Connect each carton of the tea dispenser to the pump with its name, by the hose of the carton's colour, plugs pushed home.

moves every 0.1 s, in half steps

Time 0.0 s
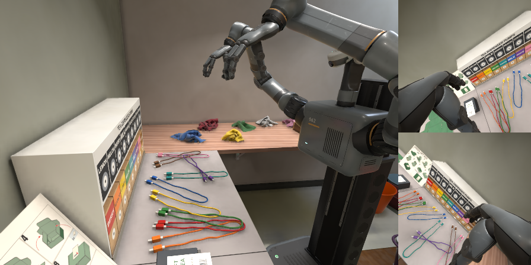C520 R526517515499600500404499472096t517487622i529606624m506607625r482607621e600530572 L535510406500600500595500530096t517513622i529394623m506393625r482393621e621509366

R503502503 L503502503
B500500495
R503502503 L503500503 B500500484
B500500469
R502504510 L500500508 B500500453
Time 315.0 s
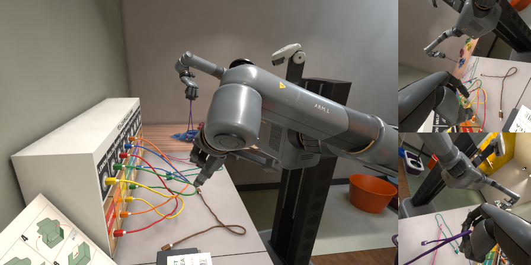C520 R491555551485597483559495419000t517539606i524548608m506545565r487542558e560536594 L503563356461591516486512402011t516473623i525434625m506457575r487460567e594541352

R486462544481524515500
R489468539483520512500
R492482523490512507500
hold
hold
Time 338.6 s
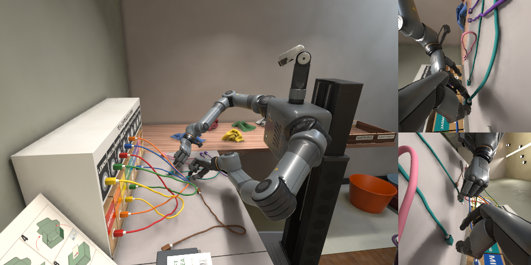C520 R473629494436572472522482404013t517526623i525566625m506544575r487541567e554564594 L492632468425562477543520412001t515465623i525440624m506455564r486457556e553588375

R480522501
R488510508499498501500
hold
R492504514
hold
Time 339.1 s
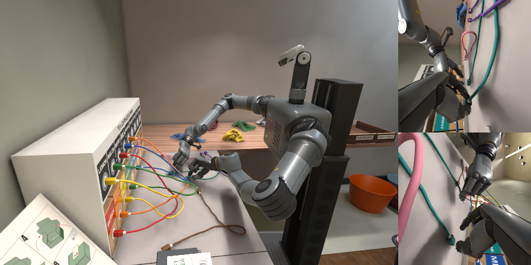C520 R472630493436571471523482404013t517526623i525566625m506544575r487541567e553567594 L492632468425562477543520412001t515465623i525440624m506455564r486457556e553588375

hold
hold
hold
hold
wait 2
R493504510
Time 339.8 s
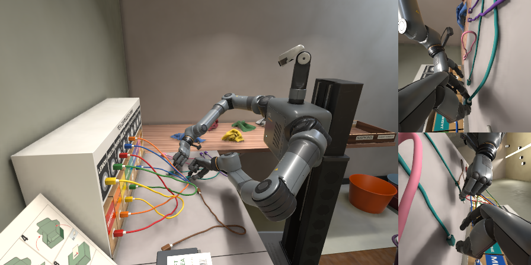C520 R472630493436571471523482404013t517526623i525566625m506544575r487541567e553567594 L492632468425562477543520412001t515465623i525440624m506455564r486457556e553588375

Lt506484495
hold
hold
R497512492496502499500e445420454 Le523484475
R490518493496512499500e425376428
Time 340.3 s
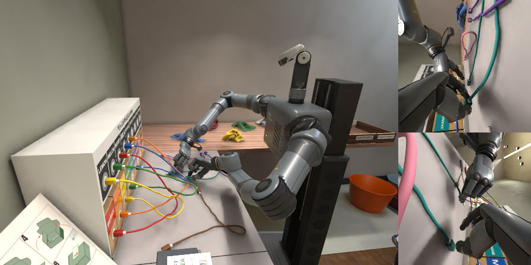C520 R473631490436571470523480405013t517526623i525566625m506544575r487541567e550564592 L492632468425562477543520412001t516466623i525440624m506455564r486457556e553588375

R479520511501518501500e431380422
R481522512503518500500e442410424
R483522503500516500500e443432420
R487526499499514499500
R491526497
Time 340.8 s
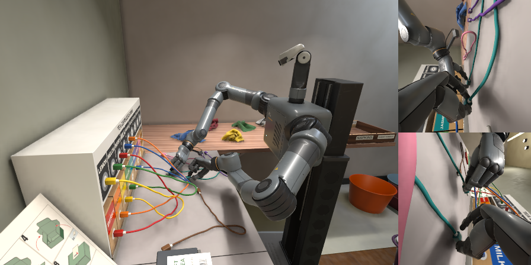C520 R468636491432571482507481402013t517526623i525566625m506544575r487541567e541548581 L492632468425562477543520412001t516466623i525440624m506455564r486457556e553588376

R496520499
R500514500
hold
R499506501
hold
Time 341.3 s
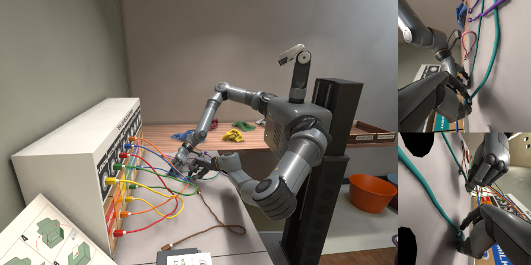C520 R468637491432571482507481402013t516526623i525566625m506544575r487541567e540549580 L492632468425562477543520412001t516466623i525440624m506455564r486457556e553588375

R499506501t501500500
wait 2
Re476474458
Re471458446
Re468446432
Rt502501501e468442423
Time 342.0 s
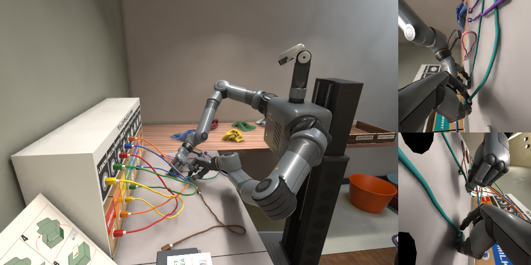C520 R468638491432571482507481402013t516526623i525566625m506544575r487541567e538544575 L492632468425562477543520412001t516466623i525440624m506455564r486457556e553587376

R497504503e467440412
Re468440402
Rt503501500e472444395
Re478448389
R497504503e483458394
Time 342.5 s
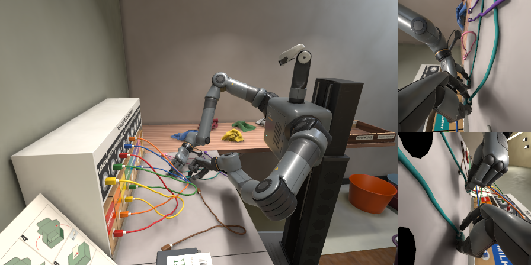C520 R468638491432571481507481402013t516526624i525566625m506544575r487541567e533532558 L492632468425562477543520412001t516466623i525440624m506455564r486457556e553588376

Rt503501500e489476427
R497504503
R497504506499500501500t503501499
hold
R499504501500500500500t502501500i500499500
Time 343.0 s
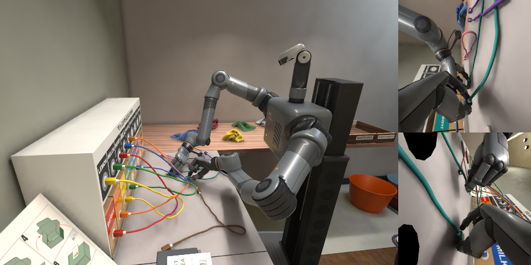C520 R468638491432571481507481402011t517527623i525566625m506544575r487541567e532530552 L492632468425562477543520412001t516466623i525440624m506455564r486457556e553587376

R499504501t500503500i500495500
R500506503e498498485
Rt500504500i500495500e498500490
Rt500504500i499495500
Ri500495500
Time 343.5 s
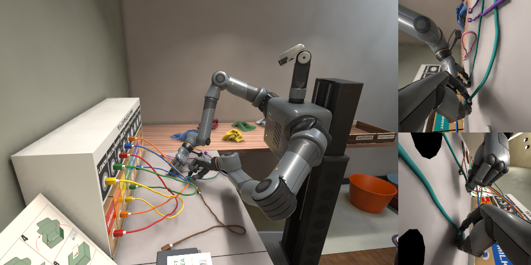C520 R468638491432571481507481402006t516530623i525561625m506544575r487541567e532531554 L492632468425562477543520412001t516466623i525440624m506455564r486457556e553587375

Rt500501500i499494499
Rt501504499i500494498
R497504503t502511496i499489495m500500497r500500497
Rt503518494i499483493
Rt502518494m500500497r500500497
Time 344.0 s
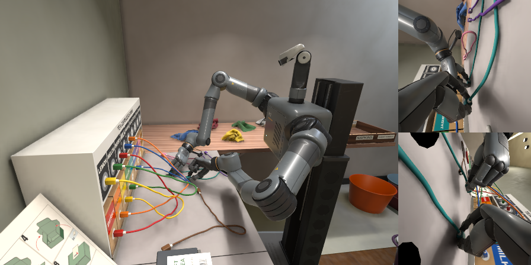C520 R468638491432571481507481402002t516532623i524558625m506544573r487541564e532531554 L492632468425562477543520412001t516466623i525440624m506455564r486457556e553587375

Rt503515495i499484493m500500497r500500497
R496490504t504516495i499483493m500500497r500500497e502486486 L506494505500498506500
R494468503m500500497r500500497e511476502 L517480505501498514500
R489440500510494498500t504513496i499486494m500500497r500500497e523456508 L527468503502494521500
R483420495525486496500t503508498i499491497m500500497e529438492 L534462499502492524500
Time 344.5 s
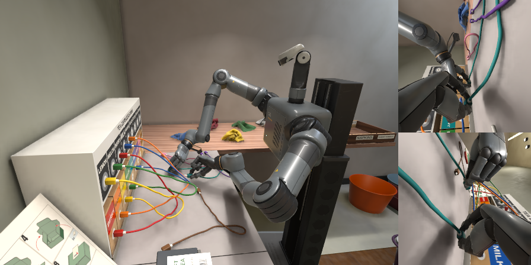C520 R467632491433572482508483402002t515533623i524558625m506544568r487541560e535527558 L495628468420555476543525413001t516466623i525440624m506455564r486457556e554589375

R477424492528484496500t503507498i499492497m500500497r500501497e525442479 L528466496502492521500
R476444494523490496500m500500497e512462476 L515480495501494514500
R474460492518494495500e502488489 L508490497500496508500
R474466492517494497500t503507498i500493497m500501498r500501499e494536538 L507494498499496507500
R473464500517496497500i499492497e492566553 L508492500499496507500
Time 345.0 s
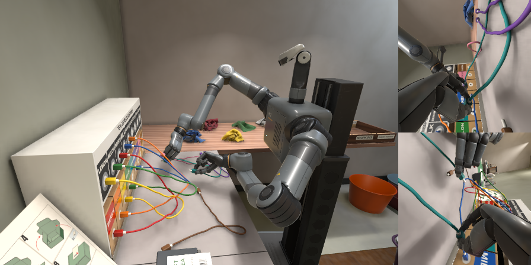C520 R463617487436577492518505402003t516532623i525558625m506544564r487542557e540525567 L500622466415545473544531415001t516466623i525440624m506455564r486457556e556592375

R470466502513500498500t502510498i499489496e488532508 L507492501500496506500
R475478482503506500500t501509498i499490497r500501500e477496460
R482492461497512500500t501507499i499492498e470514461
R484498458494514500500t502508498i499492497e468538473
R479500464493516502500i499491497e467558480
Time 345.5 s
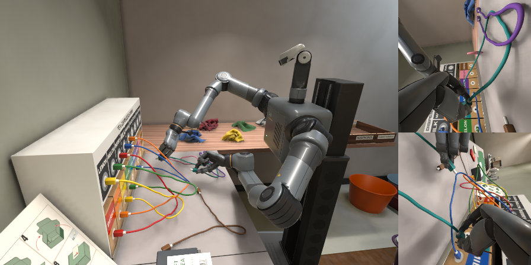C520 R457612481436577500511508401003t516532623i525558625m506545563r486543556e537534570 L501620465414543471544532416001t516466623i525440624m506455564r486457556e557592375

R474516451485522502500e460600479
R471536429476528505500
R460548422471532508500
R448548430466534510500t502510497i499490496
R446542450472526507500t502512496i499488495
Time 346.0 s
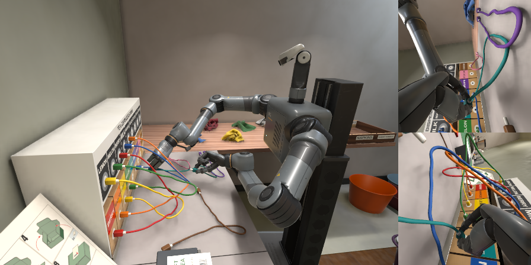C520 R447619464433575501485488402003t516532623i524558625m506545563r486543556e531569565 L501620465414543471544532416001t516466623i525440624m506455564r486457556e557592375

R451534471t503513496i499486494
R464520486496502504500t503515495i499485494
R483510495t504517495i499484493
R494506500t504514496i499487495
R499502501t503508498i499492497 Lt504483494i499516494
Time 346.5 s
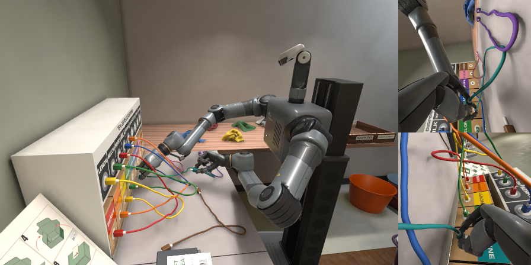C520 R439624459432573500480481404002t515532623i524558625m506545563r486543556e530578557 L501620465414543471544532416001t516466623i525440624m506455564r486457556e557592375

Rt503507499i499494498
hold
Rt503507498
hold
hold
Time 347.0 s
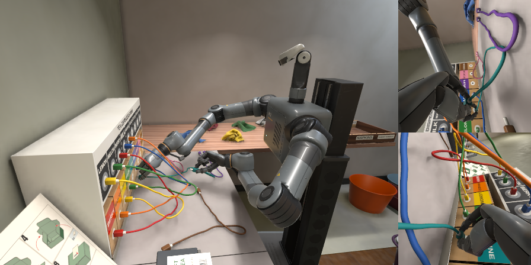C520 R439624459432573500480481404004t516532623i524558625m506545563r486543556e530578557 L501620465414543471544532416001t516465623i525440624m506455564r486457556e557592375

hold
hold
hold
hold
R493500504500494497500
R485498508500490497500
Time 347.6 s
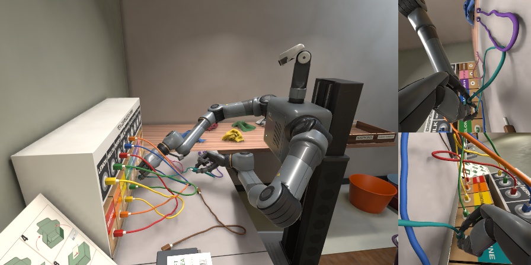C520 R439624459432574499482482403004t516532623i524558625m506545563r486543556e529577556 L501620465414543471544532416001t516465623i525440624m506455564r486457556e557592375

R480496506t502509498i499492497
R486500503500496500500t502508498i499493497
R489500500
R487502502t503508498
R489502500
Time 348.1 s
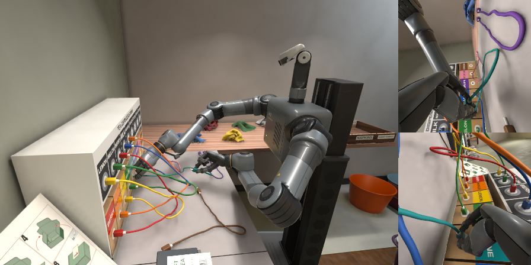C520 R435623459433574496486482403004t517531623i524558624m506545563r486543556e527573554 L501620465414543471544532416001t516465623i525440624m506455564r486457556e557592375

R489504500t502510497i499492497
Rt501512497i499490497
Rt501514496i499489496
Rt502515495i499487495
R496502504t502517494i499485494
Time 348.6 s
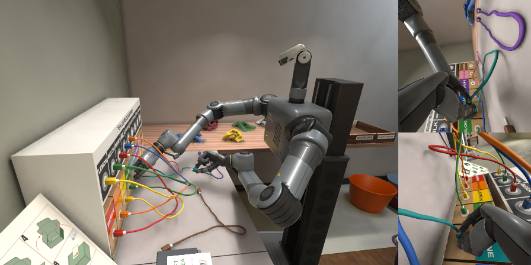C520 R434623459433574496486482403003t517532623i524558624m506545563r486543556e527572553 L501620465414543471544532416001t516465623i525440624m506455564r486457556e557592375

Rt502518494
Ri499484494
Rt503520493i499482492
R494504503t503523492i498479491
R492504503i498479490
